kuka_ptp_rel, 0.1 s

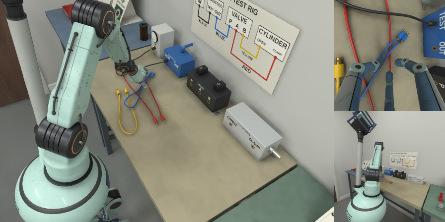R joints -46 30 118 65 -14 6, 396 386 48, 46 29 -84, 80 -53 26, 30, tips 0 -23 147, 20 11 147, -20 11 147. Torso joints 280. Base. Camera 45 -589 924, 31 61 -73, 90 -43 2

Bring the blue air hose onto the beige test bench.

PTP_REL {A1 0.50, A2 0.77, A3 0.49, A4 -7.27, A5 -0.68, A6 5.97}
